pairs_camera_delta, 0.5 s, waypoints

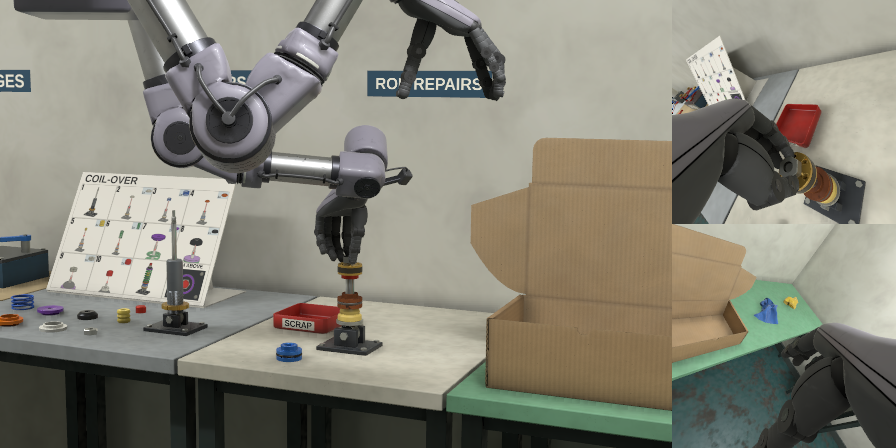R 146 -175 1415, 0 99 14, 99 -1 11, 96, tips 15 -12 123, 26 105 124, 5 106 125, -16 106 122, -40 102 103. L 25 57 1974, 1 99 13, 40 12 -91, 17, tips 13 -31 124, 22 -64 125, 5 -61 124, -12 -59 122, -31 -60 110. Base. Camera 1286, 0 -99 -14

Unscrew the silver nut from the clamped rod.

R: position x=+0 y=+0 z=+0 rotation rx=+0.1 ry=+0.0 rz=+0.1 | L: position x=+0 y=-1 z=+2 rotation rx=+0.2 ry=+5.7 rz=+1.3 grip=+4 thumb thumb_x=+0 thumb_y=+3 thumb_z=-1 index index_x=+0 index_y=-3 index_z=+0 middle middle_x=+0 middle_y=-1 middle_z=+0 ring ring_x=+0 ring_y=-2 ring_z=+0 little little_x=+0 little_y=-2 little_z=+0 | base forward=+0 left=+0 turn_left=+0.0
